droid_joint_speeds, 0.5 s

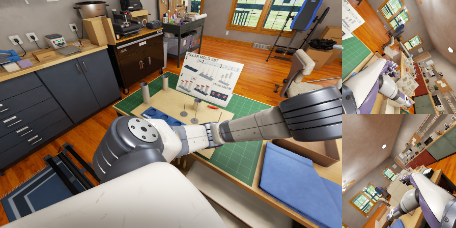R joints -9 23 43 120 -87 47 -145, 472 -401 317, 60 80 3, 78 -60 18, 96, tips 15 -12 123, 21 106 124, 4 106 125, -13 107 122, -28 104 102. L joints 51 14 -33 132 -4 -96 132, 564 74 478, 77 -64 0, -63 -76 18, 85, tips 15 12 123, 18 -105 124, 4 -71 117, -12 -82 121, -27 -91 108. Torso joints 771. Base. Head 65 44. Camera 84 75 626, 30 65 -69, 91 -42 0

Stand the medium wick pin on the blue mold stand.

[0.00, 0.00, 0.00, 0.00, 0.00, 0.00, 0.00, 0.00, 0.000, 0.000, 0.000, 0.000, 0.000, 0.000, 0.000, 0.000, 0.000, 0.000, 0.000, 0.000, 0.000, 0.000, 0.000, 0.00, 0.00, 0.00, 0.00, 0.00, 0.00, 0.00, 0.25, 0.000, 0.000, 0.000, -0.002, 0.000, 0.000, 0.002, 0.012, -0.047, 0.004, 0.031, -0.078, 0.008, 0.058, -0.091, 0.000, 0.000, 0.000, 0.000, 0.00, 0.00]
